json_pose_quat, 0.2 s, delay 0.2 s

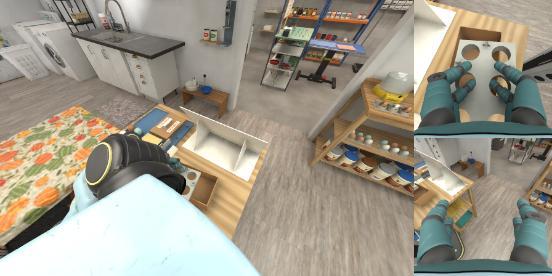R 476 -286 348, 47 73 -49, 84 -55 -2, 112, tips 19 -66 131, 19 66 131, -19 66 131, -19 -66 131. L 159 336 135, 38 -53 -76, -80 -59 1, 37, tips 18 27 131, 19 -27 131, -19 -19 131, -19 18 132. Base. Head 52 49. Camera 99 60 662, 41 52 -75, 78 -62 0
{"right": {"position": [0.476, -0.286, 0.348], "rotation": [0.246, -0.761, -0.408, -0.440], "gripper": 0.112, "thumb": [0.019, -0.066, 0.131], "index": [0.019, 0.066, 0.131], "middle": [-0.019, 0.066, 0.131], "ring": [-0.019, -0.066, 0.131]}, "left": {"position": [0.159, 0.336, 0.135], "rotation": [0.161, 0.838, -0.421, 0.307], "gripper": 0.037, "thumb": [0.018, 0.027, 0.131], "index": [0.019, -0.027, 0.131], "middle": [-0.019, -0.019, 0.131], "ring": [-0.019, 0.018, 0.132]}, "base": [0.000, 0.000, 0.000], "head": [0.899, 0.852]}

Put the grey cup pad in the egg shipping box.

{"right": {"position": [0.476, -0.287, 0.348]}, "left": {"position": [0.165, 0.307, 0.131], "rotation": [0.172, 0.828, -0.433, 0.313], "middle": [-0.019, -0.013, 0.129], "ring": [-0.019, 0.011, 0.130]}}
